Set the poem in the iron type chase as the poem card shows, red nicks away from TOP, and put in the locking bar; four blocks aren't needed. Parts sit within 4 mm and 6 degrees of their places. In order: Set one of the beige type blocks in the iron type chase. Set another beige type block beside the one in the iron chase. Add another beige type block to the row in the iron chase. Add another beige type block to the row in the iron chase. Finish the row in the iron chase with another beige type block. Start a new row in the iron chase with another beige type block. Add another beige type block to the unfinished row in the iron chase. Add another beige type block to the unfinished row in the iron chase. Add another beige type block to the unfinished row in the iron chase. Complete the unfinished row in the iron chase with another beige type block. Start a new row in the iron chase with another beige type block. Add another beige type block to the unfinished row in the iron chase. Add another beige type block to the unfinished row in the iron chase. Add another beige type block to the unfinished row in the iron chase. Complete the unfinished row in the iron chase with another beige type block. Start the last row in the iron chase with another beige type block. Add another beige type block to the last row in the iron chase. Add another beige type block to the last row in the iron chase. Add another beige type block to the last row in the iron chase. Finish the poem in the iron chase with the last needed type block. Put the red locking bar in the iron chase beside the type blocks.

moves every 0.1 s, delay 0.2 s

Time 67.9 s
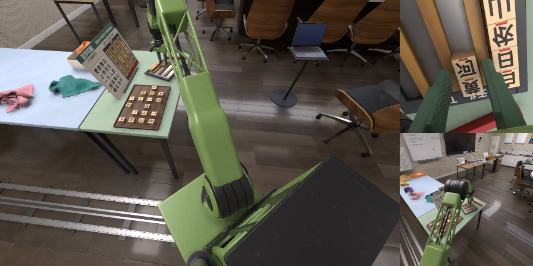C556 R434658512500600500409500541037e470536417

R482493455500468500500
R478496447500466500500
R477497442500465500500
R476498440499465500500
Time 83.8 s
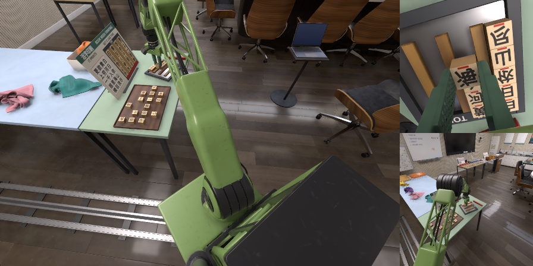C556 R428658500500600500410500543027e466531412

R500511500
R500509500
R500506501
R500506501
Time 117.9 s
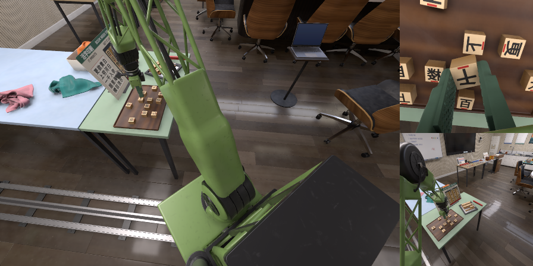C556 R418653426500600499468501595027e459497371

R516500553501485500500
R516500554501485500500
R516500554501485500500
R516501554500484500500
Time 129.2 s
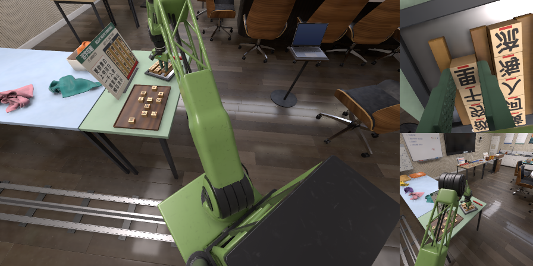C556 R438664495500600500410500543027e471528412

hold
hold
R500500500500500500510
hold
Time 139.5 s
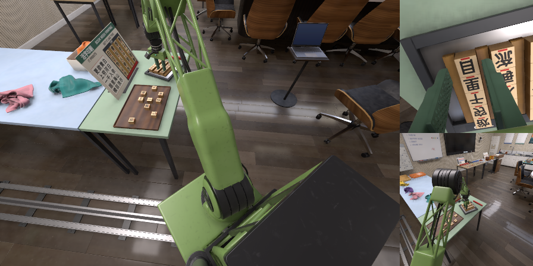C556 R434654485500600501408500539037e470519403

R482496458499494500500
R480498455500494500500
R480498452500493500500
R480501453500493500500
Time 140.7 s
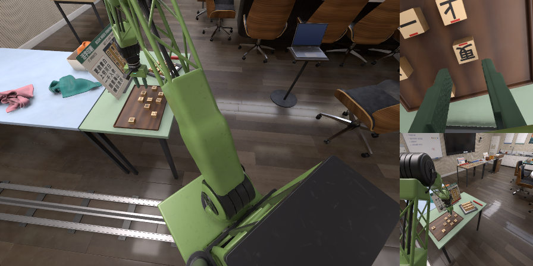C556 R413657437500600500401500511037e455503377

hold
hold
R500509500500499500500
R500517500
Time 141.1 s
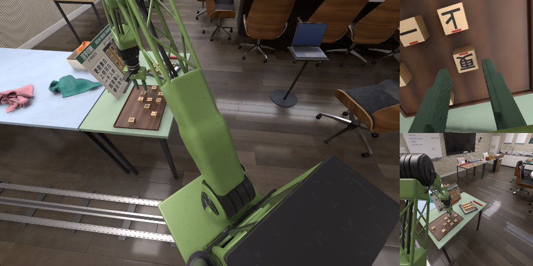C556 R413657436500600500401500510037e455504377

R500520500
R500515499
R500510500
R500507500
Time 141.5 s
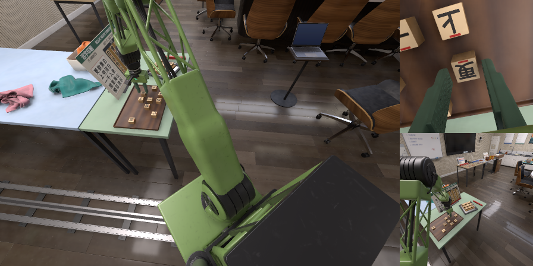C556 R413664436500600500400500509037e452507381

hold
hold
hold
hold
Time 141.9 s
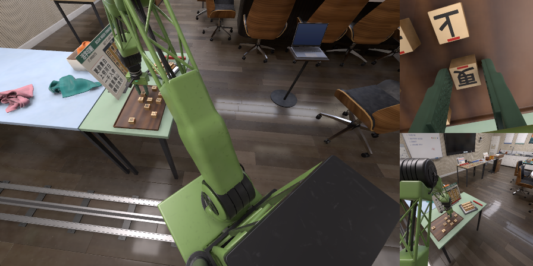C556 R413666436500600500400500509037e452508381

R500501500500500500483
hold
R500500500
hold
R500498500
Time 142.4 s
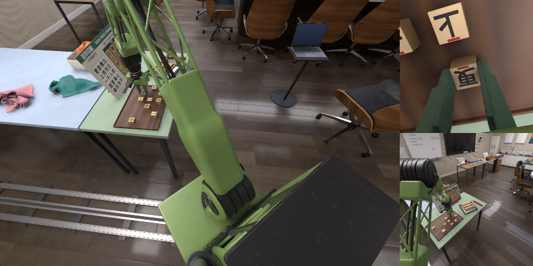C556 R413666436500600500400500509027e452508381

R500489500
R501479501500501500504
R504473505500502500500
R508475513500504500500
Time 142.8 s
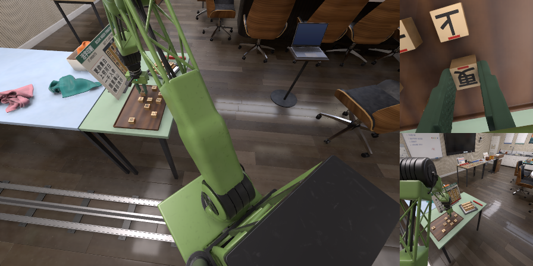C556 R413660437500600500401500510027e453506379

R514483524500505500500
R520491534500505500500
R525496542500505500500
R528497545500505500500
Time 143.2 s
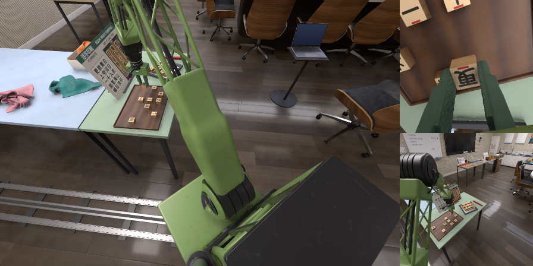C556 R419654446500600500401500516027e460504381

R529498547500506500500
R529499547500506500500
R529499547501505500500
R529500547501505500500
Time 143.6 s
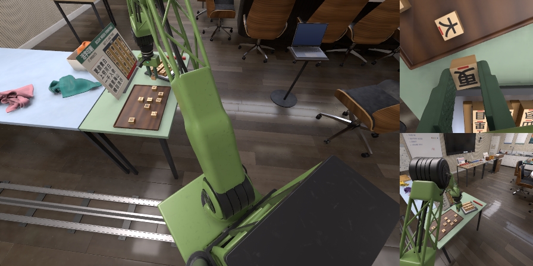C556 R432653468500600499403500525027e468509391

R529501548501505500500
R529501548501505500500
R529502547500505500500
R528503546500506500500
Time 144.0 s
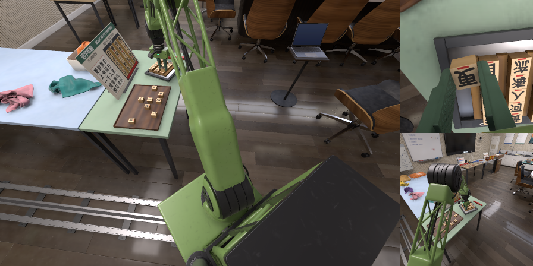C556 R445653488500600500405500532027e476516402

R526505543501506500500
R523505538501505500500
R517508528500505500500
R511510518500505499500
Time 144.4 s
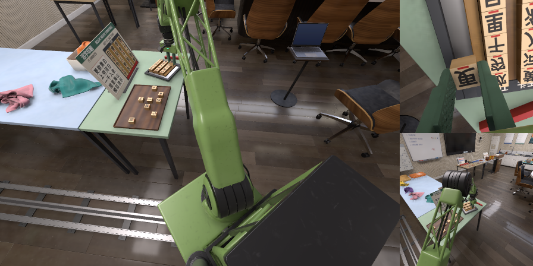C556 R455654504499600500408500539027e482525413

R505506509
R502501503501501500500
hold
hold
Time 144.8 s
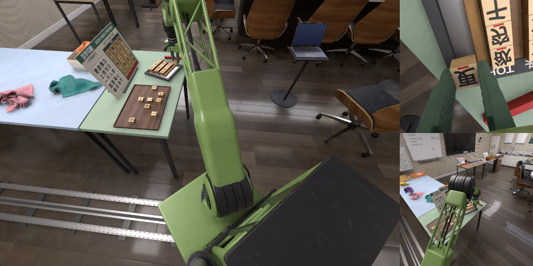C556 R458657509500600500410500543027e484529416

R499505500
R499509500
R500513500
R501513500
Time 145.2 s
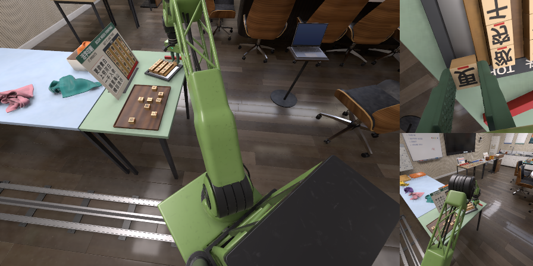C556 R458659509500600500410500543027e484530417

R500511500
R500509500
R500506501
R501505501
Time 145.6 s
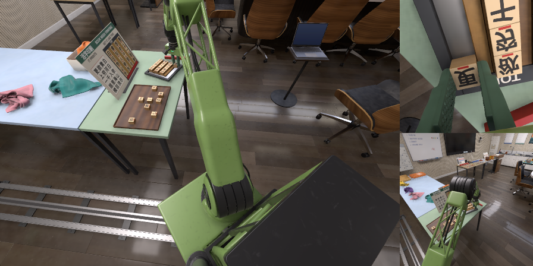C556 R458664509500600500410500543027e483532419

R501503501
hold
R500501501
hold
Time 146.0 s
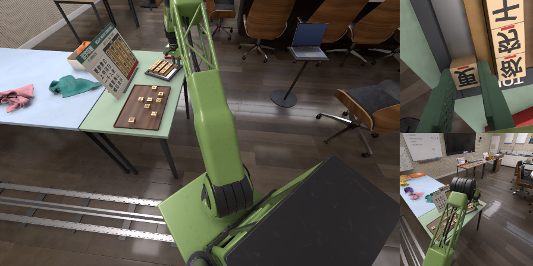C556 R458665509500600500410500543027e483533419

hold
R500500500500500500510
hold
hold
hold
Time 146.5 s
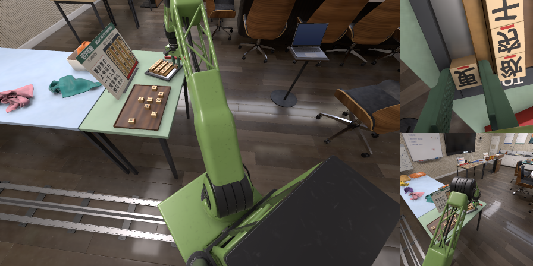C556 R458665509500600500410500543037e483533420

R500498500
R500489500
R500479499500499500500
R499474493500495500500
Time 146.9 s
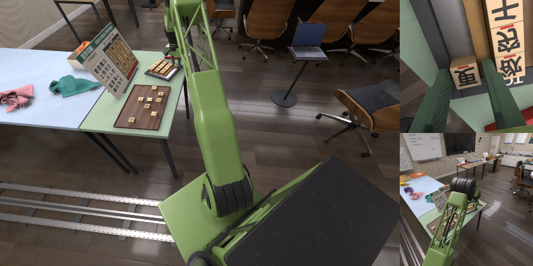C556 R458662509500600500410500543037e483532419

R497476485500489500500
R495484472500482500500
R492492460500476500500
R490496449500474500500
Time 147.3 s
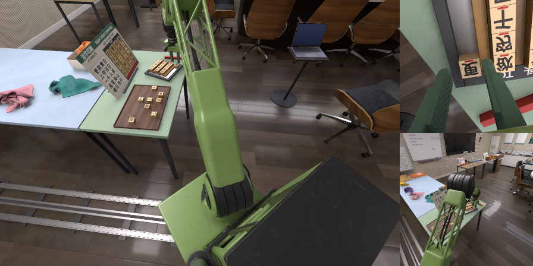C556 R457654503500600500404500529037e483524412

R489496443500474500500
R489496440499474500500
R489498440499474499500
R489499440499474499500
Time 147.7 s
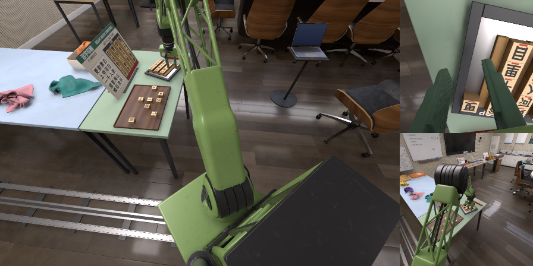C556 R452653479499600501400500490037e481511399

R489499440499474500500
R489499440499474500500
R489500440500474500500
R489501440500473500500
